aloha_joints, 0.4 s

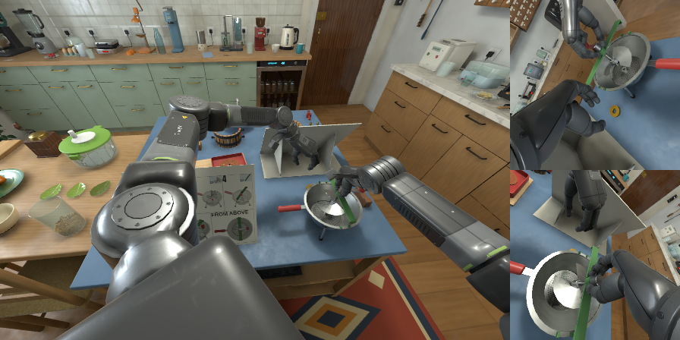R joints 79 -8 -91 61 58 -52 31, 513 201 966, 6 -3 -100, 70 71 2, 14, tips 17 33 124, 23 62 125, 6 62 125, -10 43 56, -22 42 51. L joints 81 63 -97 75 126 -46 -76, 523 376 956, 21 3 -98, -43 90 -6, 36, tips 15 -21 125, 24 -72 125, 6 -72 125, -10 -40 66, -22 -39 59. Torso joints 369. Base. Head 52 45. Camera 28 68 1465, 44 56 -70, 79 -62 1
[1.415, 1.103, -1.695, 1.300, 2.198, -0.804, -1.318, 0.38, 0.015, -0.021, 0.125, 0.024, -0.072, 0.125, 0.006, -0.072, 0.125, -0.010, -0.040, 0.066, -0.022, -0.039, 0.059, 1.370, -0.143, -1.588, 1.058, 1.018, -0.911, 0.544, 0.15, 0.017, 0.033, 0.124, 0.023, 0.062, 0.125, 0.006, 0.062, 0.125, -0.010, 0.043, 0.056, -0.022, 0.042, 0.051, 0.369, 0.000, 0.000, 0.000, 0.907, 0.782]

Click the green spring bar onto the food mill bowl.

[1.416, 1.104, -1.696, 1.303, 2.196, -0.802, -1.314, 0.38, 0.015, -0.020, 0.125, 0.024, -0.072, 0.125, 0.006, -0.072, 0.125, -0.010, -0.040, 0.066, -0.021, -0.039, 0.059, 1.343, -0.147, -1.599, 1.043, 0.995, -0.887, 0.546, 0.00, 0.017, 0.047, 0.119, 0.022, 0.057, 0.124, 0.006, 0.054, 0.121, -0.010, 0.043, 0.056, -0.021, 0.041, 0.052, 0.369, 0.000, 0.000, -0.001, 0.906, 0.782]
